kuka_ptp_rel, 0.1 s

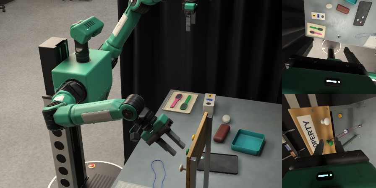R joints 132 61 -116 57 -76 61 -96, 736 -660 411, 76 -3 -65, -65 2 -76, 38. L joints 151 9 -141 48 -26 111 -157, 598 177 564, 0 0 -100, 0 -100 0, 110. Torso joints 525. Base. Camera 991 -1720 1219, -30 83 -48, 95 32 -3

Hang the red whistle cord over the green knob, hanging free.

R: PTP_REL {A1 2.71, A2 1.85, A3 -0.24, A4 2.79, A5 -1.38, A6 1.88, A7 1.14}
R: GRIP(50.1)
L: PTP_REL {A1 -0.06, A2 -0.01, A3 -0.01, A4 -0.04, A5 -0.01, A6 -0.01, A7 -0.02}
